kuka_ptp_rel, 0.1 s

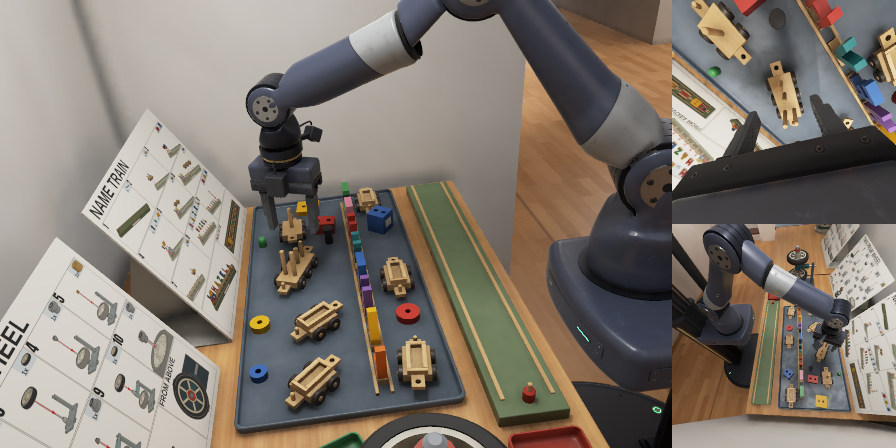R joints 17 48 65 0 67 -85, 587 -165 109, 1 0 -100, -92 38 -1, 68. Torso joints 448. Base. Camera 518 661 601, -1 -85 -52, -99 7 -10

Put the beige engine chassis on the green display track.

PTP_REL {A1 -0.08, A2 0.60, A3 0.39, A4 0.00, A5 -0.98, A6 0.08}
